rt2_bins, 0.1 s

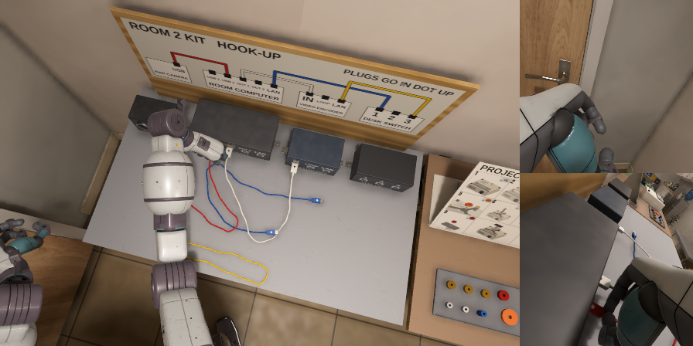R 664 -391 36, 2 9 -100, -69 -72 -8, 0, tips 23 48 134, 27 66 136, 9 56 79. L 606 106 274, 61 -38 -69, -53 -85 0, 14, tips 24 -34 134, 26 -82 136, 9 -55 93. Base. Camera 244 -382 1160, 25 -12 -96, -42 -91 0

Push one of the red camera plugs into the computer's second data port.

0 129 127 128 128 128 128 255 128 128 128 128 128 128 128 128 128 128 128 128 128 128 128 226 128 128 128 128 128 128 128 128 128 128 128 128
